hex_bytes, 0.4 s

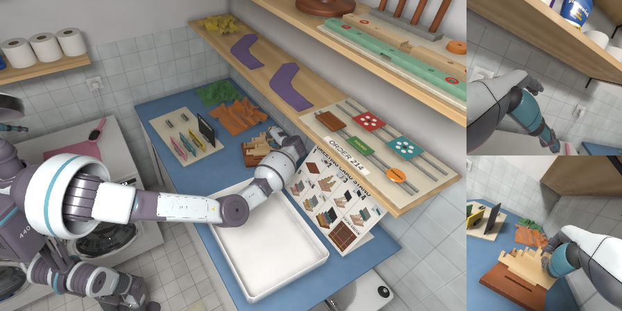R 193 1058 1088, -16 92 36, -18 -39 90, 0, tips 26 68 144, 30 87 156, 6 85 154. L -1075 910 1119, 57 37 73, 63 37 -68, 119, tips 21 14 152, 30 -130 154, 6 -130 154. Base. Camera 1201, 0 72 69, 100 0 0

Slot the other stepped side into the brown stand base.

7E67C188B7FF80D7FDFFF800800800800800800800800800800800800800800800000800800800800800800800800800800800800
